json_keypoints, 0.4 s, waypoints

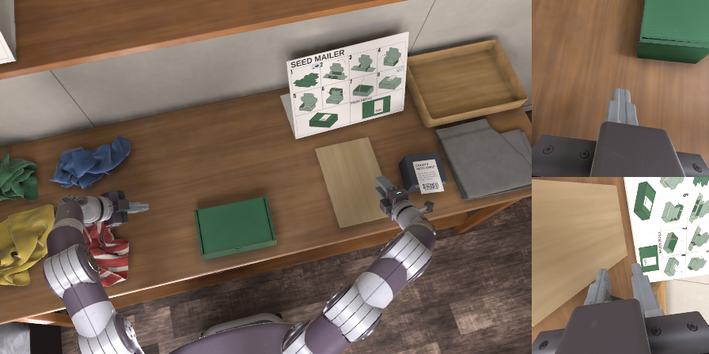R 465 -552 137, 84 7 -54, 54 1 84, 30. L 561 178 158, 12 -65 -75, -98 3 -19, 0. Base. Camera 95 -93 1390, 36 -9 -93, -24 -97 0
{"right": {"points": [364.4, -560.3, 200.8, 451.9, -552.3, 115.4, 478.8, -551.8, 157.7]}, "left": {"points": [546.5, 255.5, 248.9, 551.5, 178.2, 156.6, 571.1, 177.7, 160.3]}, "base": [0.0, 0.0, 0.000]}

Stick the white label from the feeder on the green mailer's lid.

{"right": {"points": [356.1, -572.6, 190.9, 447.4, -570.0, 109.1, 472.4, -568.5, 152.5]}, "left": {"points": [546.4, 253.4, 249.2, 552.2, 176.4, 156.8, 571.8, 175.9, 160.6]}, "base": [0.2, -0.3, 0.000]}
